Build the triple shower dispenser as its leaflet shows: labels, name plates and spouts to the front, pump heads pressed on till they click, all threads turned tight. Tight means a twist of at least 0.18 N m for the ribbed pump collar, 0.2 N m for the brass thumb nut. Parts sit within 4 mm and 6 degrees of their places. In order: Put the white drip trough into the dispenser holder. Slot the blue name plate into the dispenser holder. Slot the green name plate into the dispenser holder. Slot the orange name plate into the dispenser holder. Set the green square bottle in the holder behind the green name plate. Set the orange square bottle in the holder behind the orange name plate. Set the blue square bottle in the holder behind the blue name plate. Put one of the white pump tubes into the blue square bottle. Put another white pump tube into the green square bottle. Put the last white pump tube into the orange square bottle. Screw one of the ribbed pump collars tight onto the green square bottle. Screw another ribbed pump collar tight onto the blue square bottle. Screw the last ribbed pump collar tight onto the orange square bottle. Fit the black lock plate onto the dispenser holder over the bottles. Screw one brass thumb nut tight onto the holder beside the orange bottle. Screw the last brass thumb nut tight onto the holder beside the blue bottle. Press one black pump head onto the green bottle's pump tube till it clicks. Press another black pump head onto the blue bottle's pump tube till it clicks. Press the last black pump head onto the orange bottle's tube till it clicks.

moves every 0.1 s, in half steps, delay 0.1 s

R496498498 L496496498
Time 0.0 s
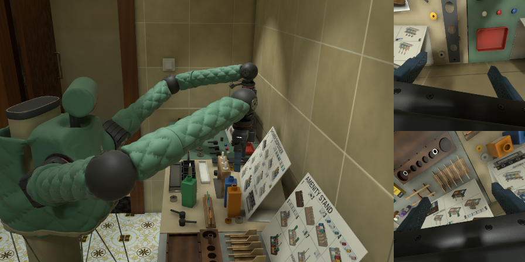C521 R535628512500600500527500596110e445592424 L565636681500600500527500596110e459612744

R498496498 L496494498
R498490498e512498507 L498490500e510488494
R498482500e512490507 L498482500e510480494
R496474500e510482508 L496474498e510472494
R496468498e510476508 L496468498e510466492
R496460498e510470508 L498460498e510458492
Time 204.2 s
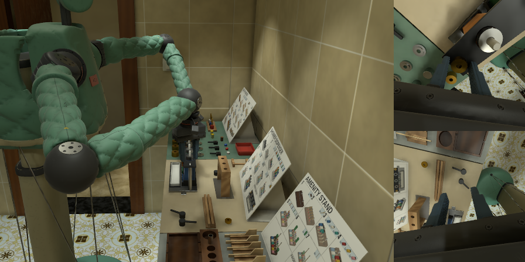C521 R491633529500600500411500454041e424586423 L488673672501600500419500442035e448558776

L498498500500448500500
L498498502500416500500e500516500
L498498502500398500500
L498498500500390500500
L496498500500386500500e496526502
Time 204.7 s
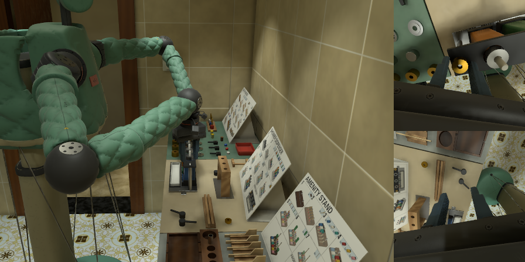C521 R491633529500600500411500454041e424587423 L489673672500600500468500405035e447561777

L496498502500384500500
L498498502500386500500e496522502
L498498502500388498500
L498498500500388498500
L498498500500388500500e498520500
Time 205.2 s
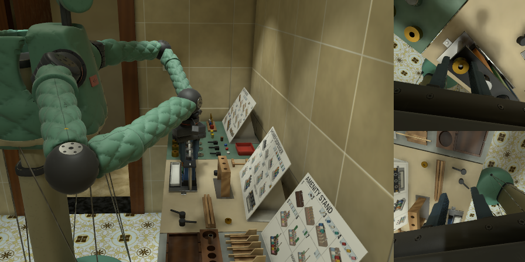C521 R491633529500600500411500454041e424587423 L488672672500600500565500424035e444567779

L498498500500386500500
L498498502500386500500
L496498500500386500500e496524500
L498498500500384500500
L498498500500384500500e500518498
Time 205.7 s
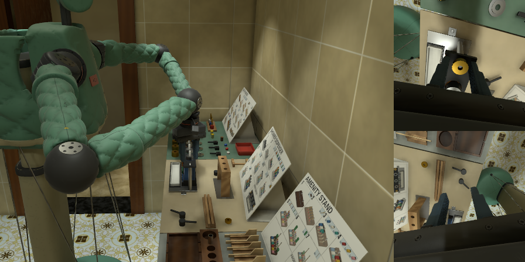C521 R491633529500600500411500454041e424587423 L488672672500600500599500515035e441573780

L498498502500386500500
L498498500500388500500
L498498500500384500500e498520498
L498498500500386498500
L498498500500386498500
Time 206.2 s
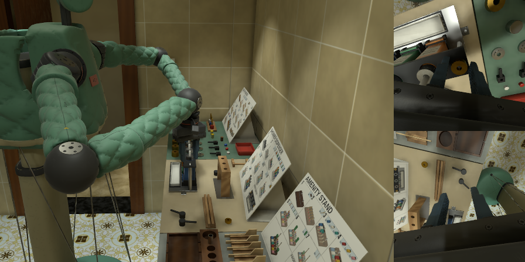C521 R491633529500600500411500454041e424587423 L488672672499600500538500592035e438578781

L496500500500386500500e498520498
L498498502500386500500
L500496502500388500500
L498498500500386500500e496520500
L498498500500396498500
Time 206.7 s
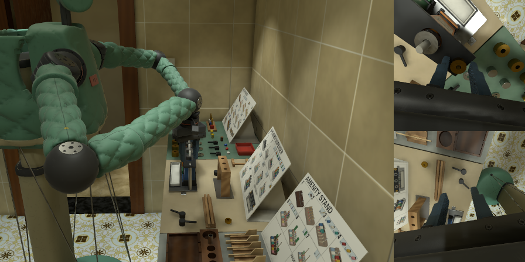C521 R491633529500600500411500454041e424586423 L488672672499600500441500580035e436583781

L498498500500416498500
L496498502500444500465
L496498502500474500500
Le508498496
L498498500500500500500
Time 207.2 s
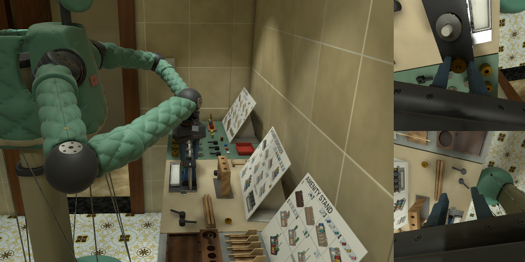C521 R491633529500600500411500454041e424587423 L489673672500600500408500538026e434586782

hold
hold
L494498502500514500500
L494498502500548500500
L494498502500584500500e514488493
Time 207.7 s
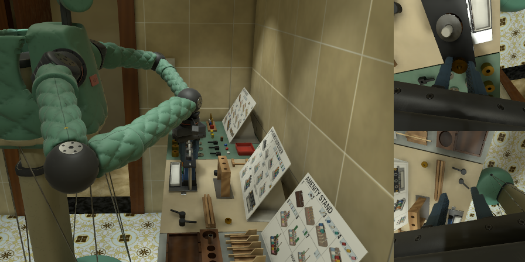C521 R491633529500600500411500454041e424586423 L489673672500600500409500541026e435585782

L494498502500606500500
L494498502500612502500
L494498502500616502500e518482493
L494498502500618502500
L494498502500620500500e518478493
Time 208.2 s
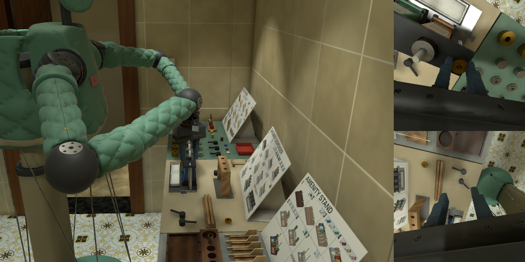C521 R491633529500600500411500454041e424587423 L489673672500600499483501599026e436581781

L494498502500618500500
L494498502502618500500
L494498502502618502500e520480493
L494498502502616502500
L494498502502618502500e522476491
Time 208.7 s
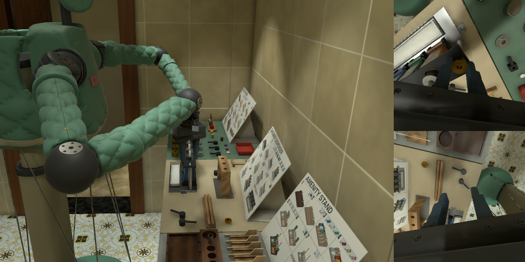C521 R491633529500600500411500454041e424587423 L489673672500600500576500565026e439576781

L494498502500620500500
L494498502500616500500
L494498504500618500500e518480489
L494498504502618500500
L494498502502618500500
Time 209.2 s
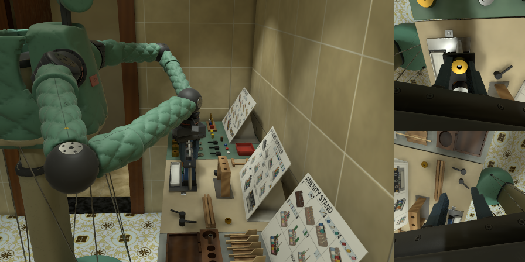C521 R491633529500600500411500454041e424586423 L489673672500600500594500467026e442571780

L494498502502616500500e518480491
L494498502500616502500
L494498502500618502500e521474487
L496498504500618500500
L498498504500618500500
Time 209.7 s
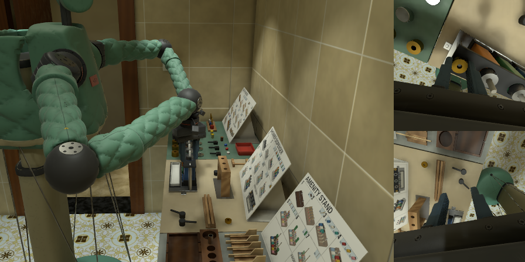C521 R491633529500600500411500454041e424587423 L488673672500600500520500402025e445565778

L498498502500612500500e521476485
L496498502500602500500
L498498502500578500500
L498496502500542500500
L498496500500514500500
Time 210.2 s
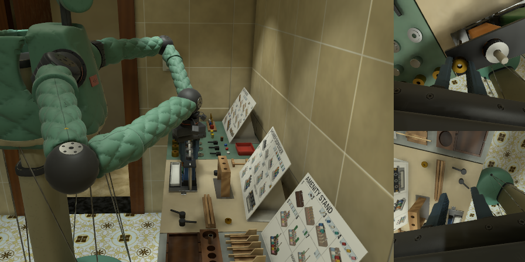C521 R491633529500600500411500454041e424587423 L488673672500600500441500419025e447560777

hold
hold
L498496500500520498500
L498496500500536498500
L498496500500530500500
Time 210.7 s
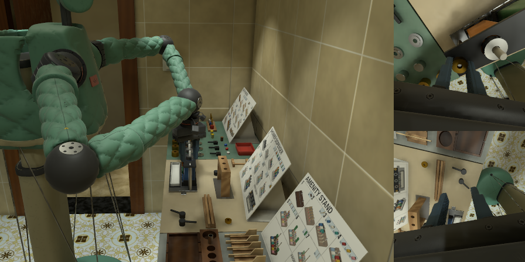C521 R491633529500600500411500454041e424587423 L488673672500600500433500426025e447560776

hold
hold
hold
L496498500500502500510
hold
hold
